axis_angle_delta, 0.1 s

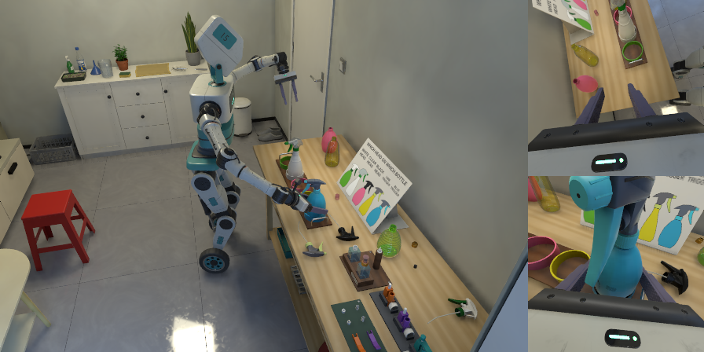R 608 -537 67, 71 44 -55, 52 -85 -1, 99. L 476 138 310, 26 -42 -87, -96 -17 -20, 56. Base. Camera 439 -1979 1239, -5 82 -57, 100 5 -2

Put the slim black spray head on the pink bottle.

right position: -1.7 -1.1 1.8; rotation: -0.40 -0.48 -0.78 0.1
left position: 0.0 0.0 0.0
base: 0.0 0.0 0.0
